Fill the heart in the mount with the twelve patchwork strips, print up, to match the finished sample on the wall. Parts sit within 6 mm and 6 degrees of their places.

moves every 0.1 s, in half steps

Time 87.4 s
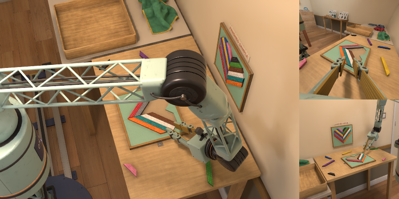C555 R520865463446551566577500564032e519714415

R555500417498532498500
R553502417498532498500
R555506417498534498500
R553508417498534498500
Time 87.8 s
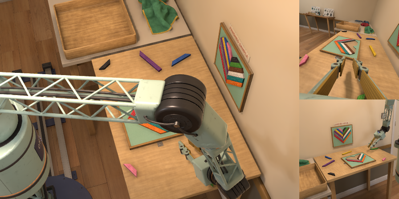C555 R532866445464552577590500543032e516713393

R553510417496534497500
R555512417496534499500
R555512417496534499500
R553514419496532497500
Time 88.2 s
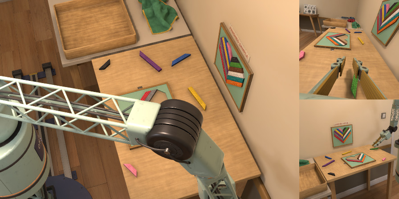C555 R543868426483554582598501520032e511715376

R550516425496530497500
R542514436498526498500
R534510453498522498500
R521504471498514498500
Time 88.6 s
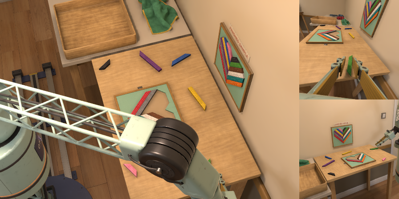C555 R551871414497554584600501503032e507718364

R510502487498508498500
hold
R500500500
R500500500498500500500
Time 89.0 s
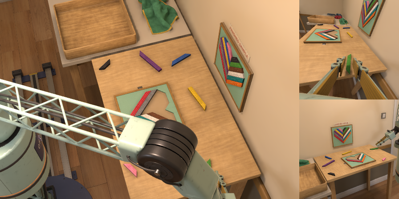C555 R552871413500555584600500500032e507718362

hold
hold
hold
hold
R499510504
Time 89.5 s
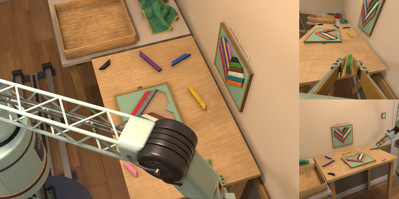C555 R552871413500555583600500500032e507717362

R501522508
R502530512502500500500
R502530510
R501526506
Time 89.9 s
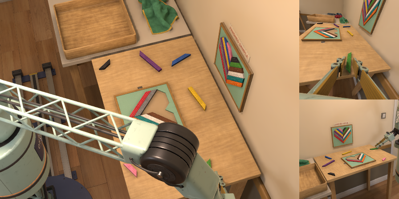C555 R553877415499555584600500501032e508723363

R499518504
R500508502
R500504500
hold
